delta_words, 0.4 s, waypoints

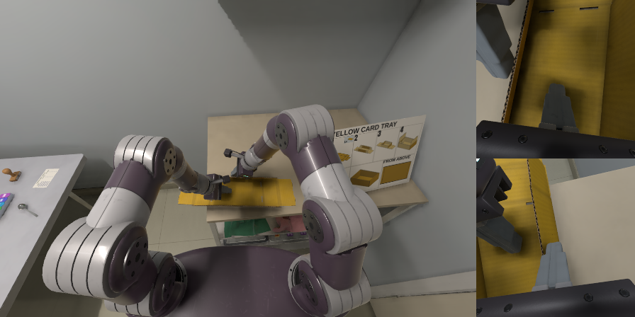R -14 674 450, -42 89 19, 3 -19 98, 0. L -45 713 389, 52 80 28, -2 35 -94, 0. Base. Camera 732, 0 78 62, 100 0 0

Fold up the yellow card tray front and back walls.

R right 1 away 4 tipnear 1 cw 2 tipleft 1 L down 8 tipleft 1 B500500500
